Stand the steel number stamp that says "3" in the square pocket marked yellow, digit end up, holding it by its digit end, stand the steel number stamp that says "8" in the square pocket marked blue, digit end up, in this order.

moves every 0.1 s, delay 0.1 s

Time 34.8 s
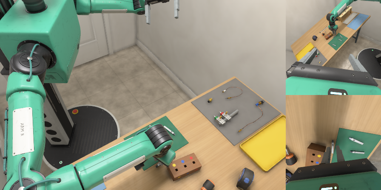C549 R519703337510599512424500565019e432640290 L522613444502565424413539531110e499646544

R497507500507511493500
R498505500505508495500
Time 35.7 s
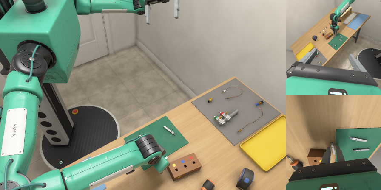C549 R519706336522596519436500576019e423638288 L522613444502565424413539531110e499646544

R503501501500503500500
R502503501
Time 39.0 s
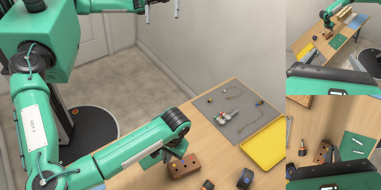C549 R524688332493599488415500552007e445640295 L522613444502565424413539531110e499646544

R505490498486487507500
R505491499485487506500e523491512
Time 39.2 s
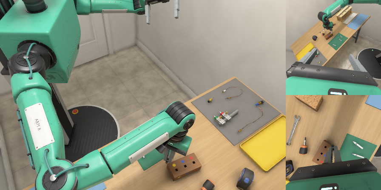C549 R526686332489597477410500544007e450640297 L522613444502565424413539531110e499646544

R505493499485488505500e523484512
R505493499485488505500e519480510
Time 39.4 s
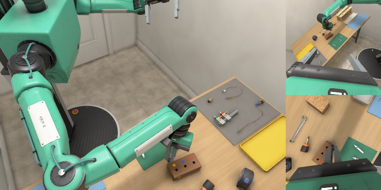C549 R527685331488593466406500535007e454638300 L522613444502565424413539531110e499646544

R505494500485487504500e519479511
R505495500485487503500e518477511
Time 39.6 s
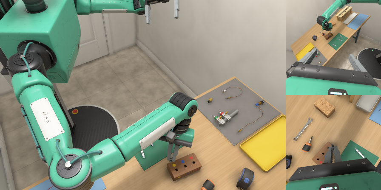C549 R528684331488588455404500526007e458634302 L522613444502565424413539531110e499646544

R504497500485487502500e516478511 Le500502499
R504497500485488502500e515478512 Le500501498
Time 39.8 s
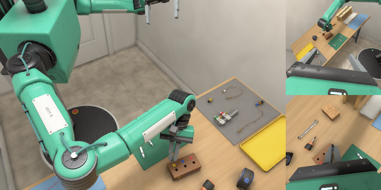C549 R530683331491583444401500517007e462629303 L522614444502565424413539531110e499646544

R503498500484488501500e515476513
R503500499484487500500 Le500500500
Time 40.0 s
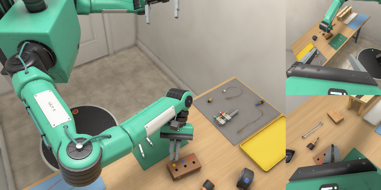C549 R531683330495576435400500508007e464624306 L522613444502565424413539531110e499646544

R503500499485487500500
R503501500485488499500
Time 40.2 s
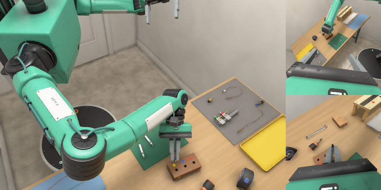C549 R532683330502567426400501498007e467620308 L522613444502565424413539531110e499646544

R502503499485488498500
R502503499485487498500
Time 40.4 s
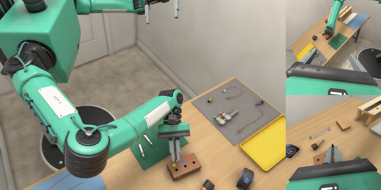C549 R532684330509559419401501490007e468620309 L522613444502565424413539531110e499646544

R502504499485487497500
R502504499485488496500
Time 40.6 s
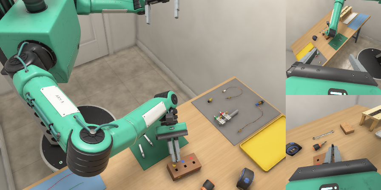C549 R533685329517549415402500480007e470620310 L522614444502565424413539531110e499646544

R501505498486488496500e506501505
R500504498489490497500e506500506
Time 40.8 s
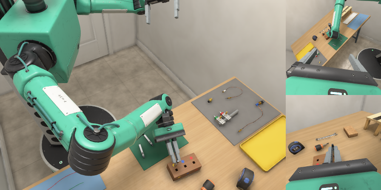C549 R534686329526539412404500472007e471621311 L522613444502565424413539531110e499646544

R500502499493494498500
R500501500497497499500
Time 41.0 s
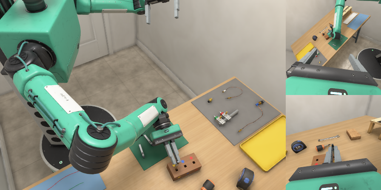C549 R534687328533532411406500465007e472620312 L522614444502565424413539531110e499645544

R499500500498499499500
hold
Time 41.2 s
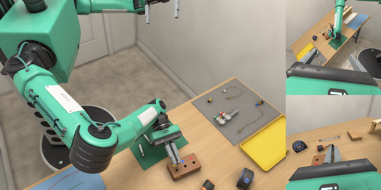C549 R534687328534530411407500464007e472620312 L522613444502565424413539531110e499646544

hold
hold
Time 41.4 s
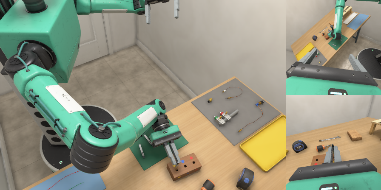C549 R534687328535529411407500464007e472621312 L522613444502565424413539531110e499646544

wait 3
R500499501500499500500
R502501501
R502502501
